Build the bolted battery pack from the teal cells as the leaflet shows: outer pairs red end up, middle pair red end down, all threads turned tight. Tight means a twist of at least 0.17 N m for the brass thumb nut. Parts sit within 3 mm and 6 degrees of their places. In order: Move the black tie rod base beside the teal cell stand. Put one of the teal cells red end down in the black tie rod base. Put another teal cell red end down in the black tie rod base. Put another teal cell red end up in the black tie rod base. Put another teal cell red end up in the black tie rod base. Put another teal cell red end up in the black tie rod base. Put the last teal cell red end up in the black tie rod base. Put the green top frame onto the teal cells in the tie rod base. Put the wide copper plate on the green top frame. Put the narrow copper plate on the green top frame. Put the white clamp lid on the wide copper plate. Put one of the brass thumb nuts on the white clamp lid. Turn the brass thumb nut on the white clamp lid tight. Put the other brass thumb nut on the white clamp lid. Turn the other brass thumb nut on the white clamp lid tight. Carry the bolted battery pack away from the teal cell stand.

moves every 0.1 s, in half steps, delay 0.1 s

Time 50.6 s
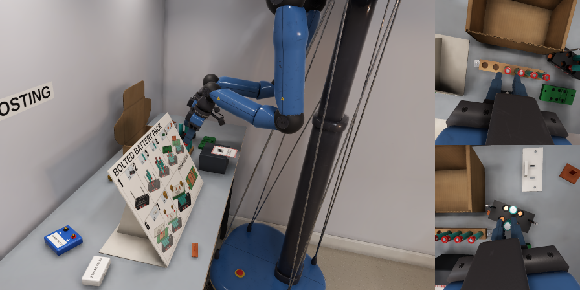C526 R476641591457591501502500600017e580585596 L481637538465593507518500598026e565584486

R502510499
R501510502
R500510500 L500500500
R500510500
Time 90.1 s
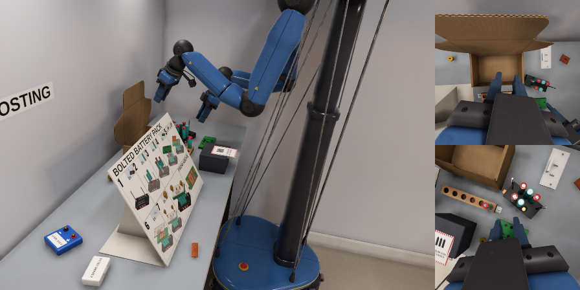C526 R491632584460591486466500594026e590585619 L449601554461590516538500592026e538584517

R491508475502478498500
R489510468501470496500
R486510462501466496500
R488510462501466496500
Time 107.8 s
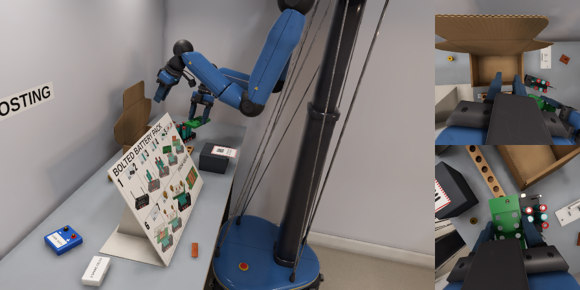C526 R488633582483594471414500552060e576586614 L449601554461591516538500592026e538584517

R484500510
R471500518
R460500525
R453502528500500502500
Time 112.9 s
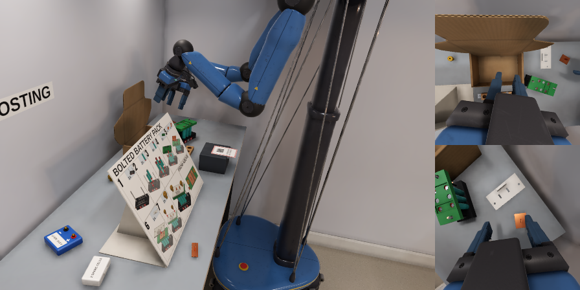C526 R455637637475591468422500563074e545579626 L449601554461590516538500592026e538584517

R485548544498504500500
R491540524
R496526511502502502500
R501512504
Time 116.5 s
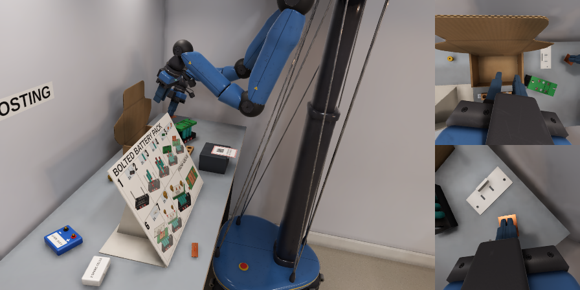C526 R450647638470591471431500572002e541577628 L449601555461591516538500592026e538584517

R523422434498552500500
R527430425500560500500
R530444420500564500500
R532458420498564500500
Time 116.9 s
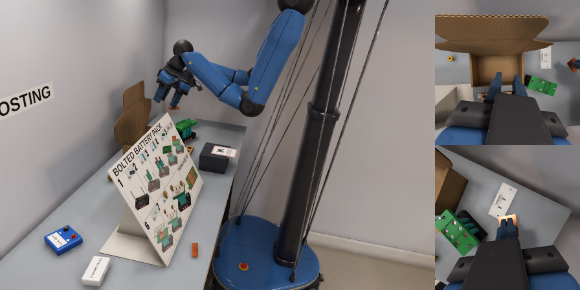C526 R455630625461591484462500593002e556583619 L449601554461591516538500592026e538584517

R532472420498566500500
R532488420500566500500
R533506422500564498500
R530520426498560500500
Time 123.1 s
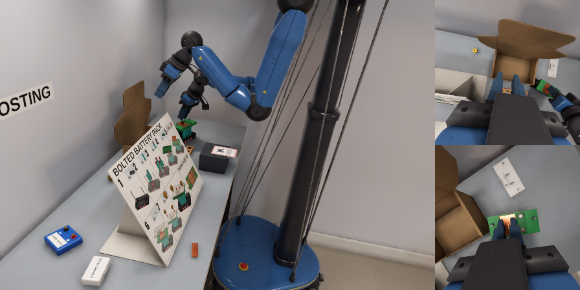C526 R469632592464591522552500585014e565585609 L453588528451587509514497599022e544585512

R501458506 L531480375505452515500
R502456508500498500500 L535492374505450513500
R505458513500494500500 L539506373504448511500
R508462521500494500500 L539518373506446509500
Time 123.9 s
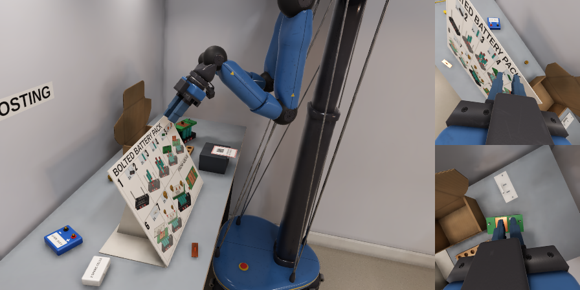C526 R472616600462591519544500590014e567586611 L471592475448581472440488579022e566586511

R514478546500488500500 L549568392500442492500
R515478544500488500500 L549572394500444490500
R515478542500486500500 L548576396500446490500
R513480544502486500500 L547578400500448492500
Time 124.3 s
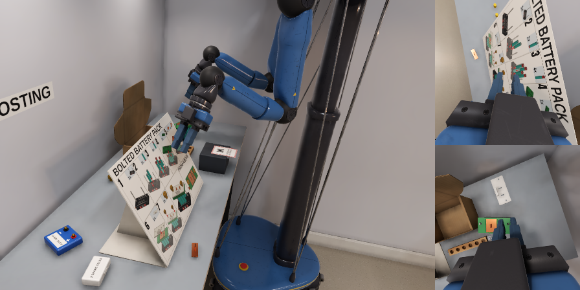C526 R475611610460591514534501594014e572586614 L482607451469584455412493547022e566586513

R513478544502486500500 L545580403501452494500
R513476544500488500500 L544584407501456494500
R513476544500488500500 L540590416503460493500
R515478542500488500500 L534594428503466493500
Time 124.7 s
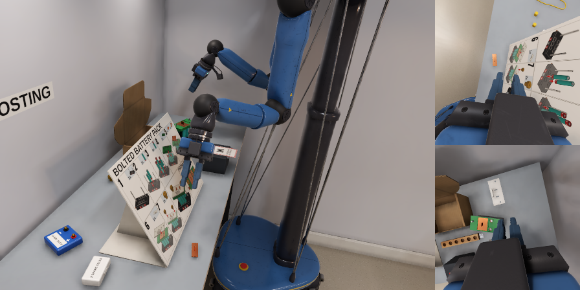C526 R478606620459591510524500597014e575586615 L492625431490586449401497514022e560586511

R514478536500488500500 L527592443501476496500
R511480532502490500500 L520584459502484498500
R507486525502494500500 L513564475502490498500
R503492516500496502500 L507540486500494498500
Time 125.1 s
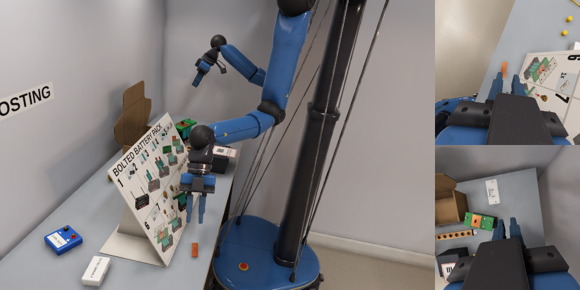C526 R481602628458591507516500599014e575586615 L497644420501587450400500497022e554586505

R501496506 L503518495
L502506500
hold
hold
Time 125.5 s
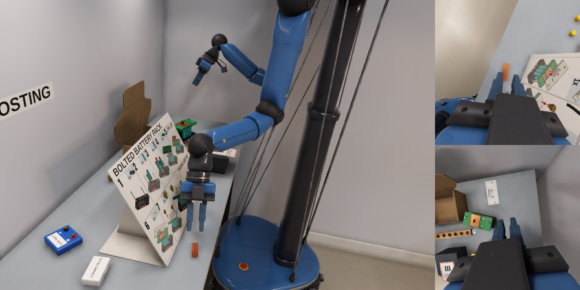C526 R481601629457590507515500599014e575586615 L498647418502586450400500496022e553586504

hold
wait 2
L501508496
L502516491
L503528487
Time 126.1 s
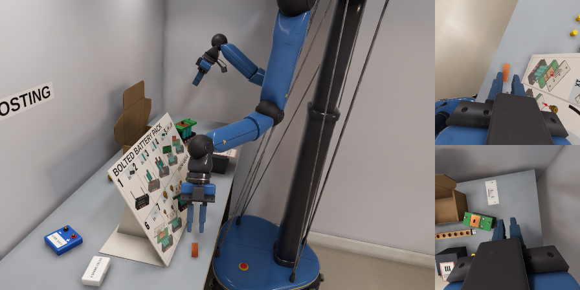C526 R481601629457590507515500599014e575586615 L498649418502587450400500496022e553586504

L505536483
L502536481
L503530483
L501520487
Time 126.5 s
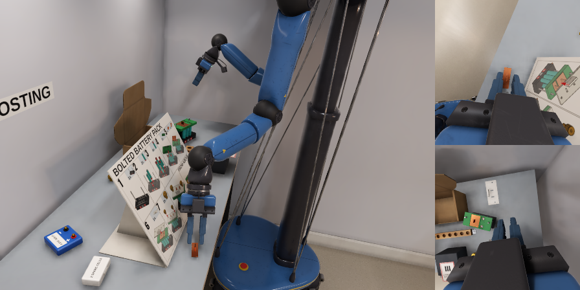C526 R481601629457590507515500599014e575586615 L499656414502587450400500496022e551586501

L501510494
L500504498
hold
hold
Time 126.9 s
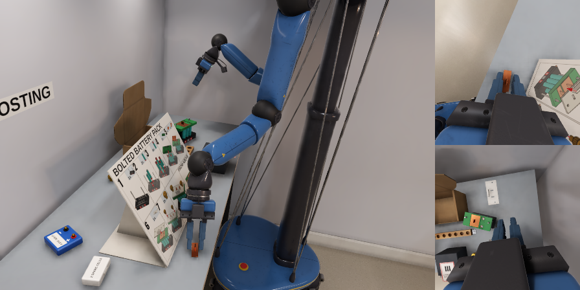C526 R481601629457590507515500599014e575586615 L499658413502586450400500496022e549585499

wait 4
L502500500500498500478
hold
hold
hold
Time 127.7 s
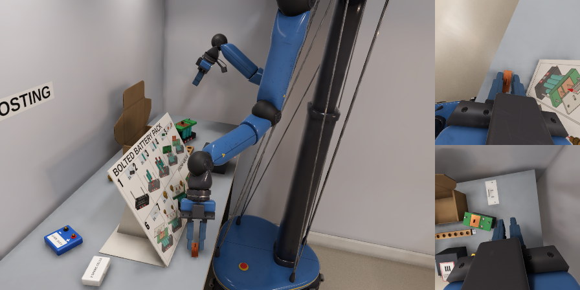C526 R481601629457590507515500599014e575586615 L499658413503586450400500495022e549585499

hold
hold
L498494500
L498484500
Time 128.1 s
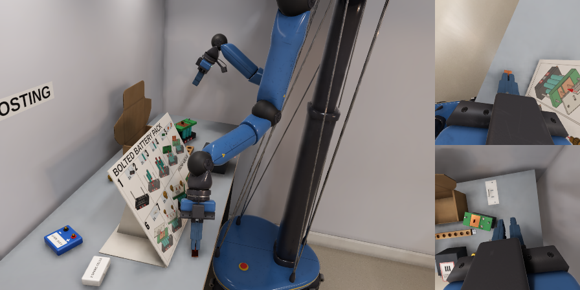C526 R481601629457590507515500599014e575586615 L499658413503587450400500495002e549585499

L496470509502502500500
L490456522502504498500
L480446543501508496500
L473440567501510494500
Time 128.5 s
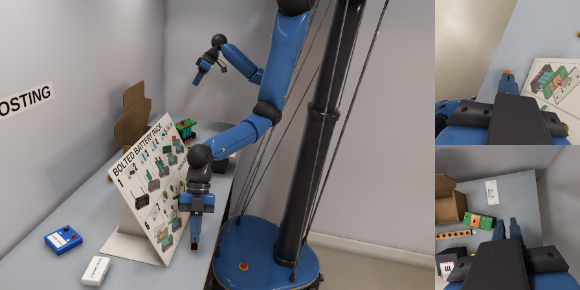C526 R481601629457590507515500599014e575586615 L498652415503587451400501496002e550586501

L471440588499512494500
L473440604499514494500
L479444615497518496500
L488446617496520501500
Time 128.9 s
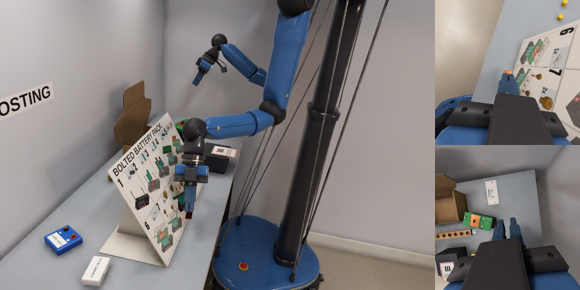C526 R481601629457590507515500599014e575586615 L492639433502586450400505505002e557586508

L494446618495520505500
L501448620493524506500
L505452622491528508500
L505456622491530508500
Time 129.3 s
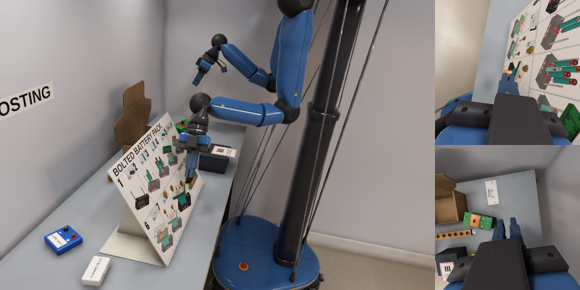C526 R481601629457590507515500599014e575586615 L490627459491584446402504521002e571585512

L505460622491532508500
L505466624491534508500
L501472624493538506500
L496478628496542503500
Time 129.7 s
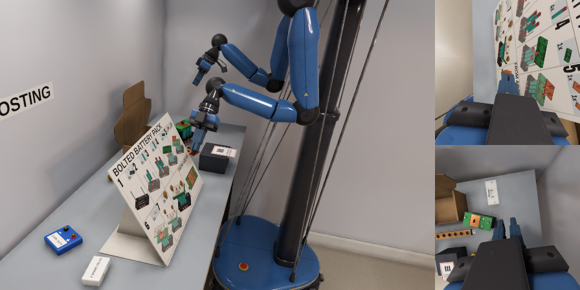C526 R481601629457590507515500599014e575586615 L491618486473579444410501544002e584582503

L493484632498544500500
L488492637500548500500
R500500502 L482498641502550498500
L478504641503552495500
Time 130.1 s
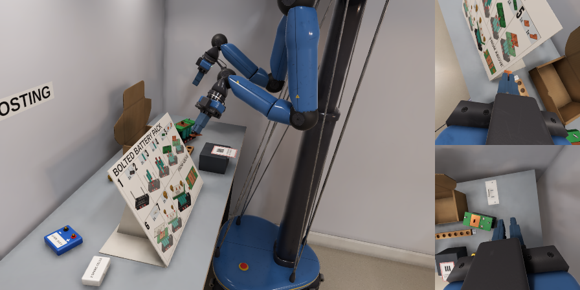C526 R481601629457590507515500599014e575586615 L489614515455577454429501571002e578583493

L476510642503556495500
L476514640505558495500
L476518638505560493500
L474518638505562493500
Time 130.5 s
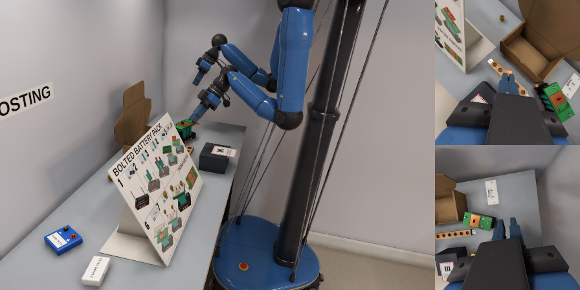C526 R481601629457590507515500599014e576586615 L484616545444579476463501593002e567585498

L475518636503564495500
L476518632503566495500
L479522625501564494500
L479530617498560492500
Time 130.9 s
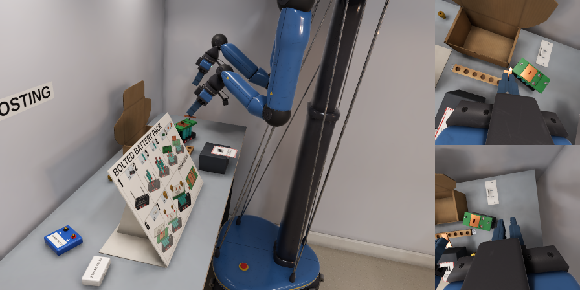C526 R481601629457590507515500599014e576586615 L479620574443582505509501600002e559586508

L482538600498552490500
L485544577498540492500
L488546551499526494500
L492542528499514496500
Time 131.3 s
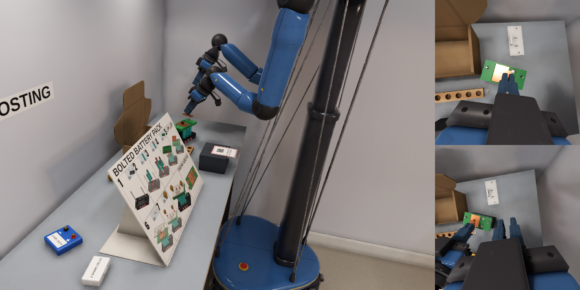C526 R481601629457590507515500599014e576586615 L475628595454586523546501589002e550585518

L496532511500506498500
L500518502
L500508500
L500504500
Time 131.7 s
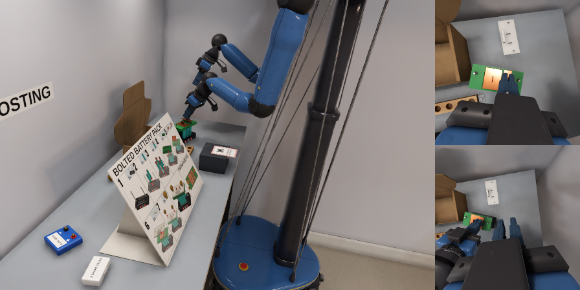C526 R481601629457590507515500599014e576586615 L474635599457587526551500586002e548585521

hold
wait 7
L500500500
L500502500
L502506500502502500500
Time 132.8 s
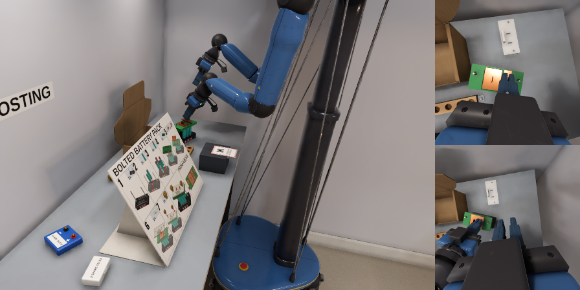C526 R481601629457590507515500599014e576586615 L474635599457587525551500586002e548585521

L502508500
L502508498
L500506500
L500506500
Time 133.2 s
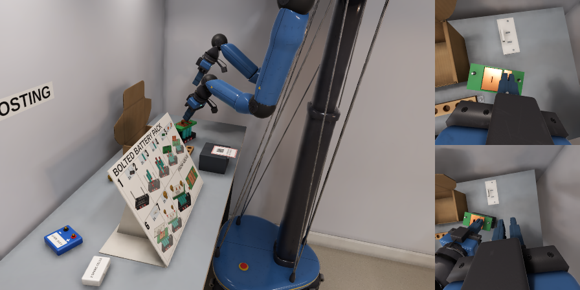C526 R481601629457590507515500599014e576586615 L474637599457586527552500585002e549585520

L500506500
L502506500
hold
hold
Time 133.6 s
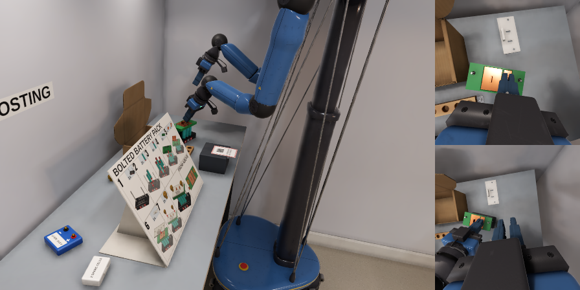C526 R481601629457590507515500599014e576586615 L474638599457586527552500585002e549585520

L500498500
L500496500
L500494500
hold
L502498500
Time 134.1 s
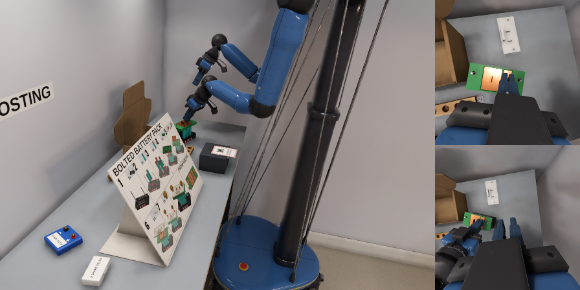C526 R481601629457590507515500599014e576586615 L474638599457586527552500585002e549585520

hold
L502502500
L500502500
L500502500
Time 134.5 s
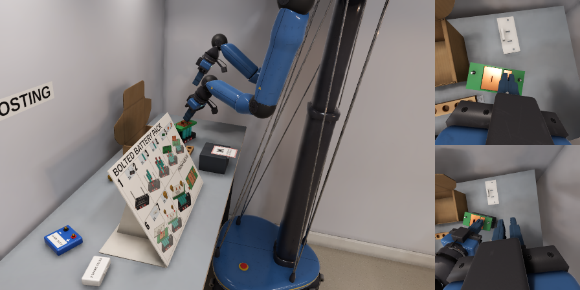C526 R481601629457590507515500599014e576586615 L474638599457586527552500585002e549585520

L500502500
hold
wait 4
R500500500500500500510 L500500500500500500512
hold
